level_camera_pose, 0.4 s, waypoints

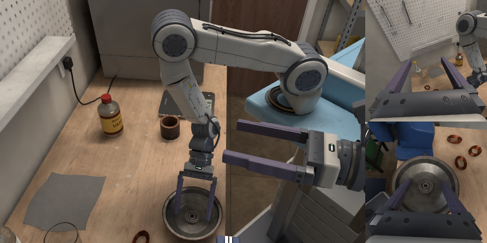R 22 745 442, -16 70 -70, -98 -1 21, 78. L 83 329 319, -93 7 36, 37 17 91, 80. Camera 775, 0 67 74, 100 1 0
R506686360484570430402499521078 L521582330407507536537517591080

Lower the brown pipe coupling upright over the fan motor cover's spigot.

R505685361484570430402499521080
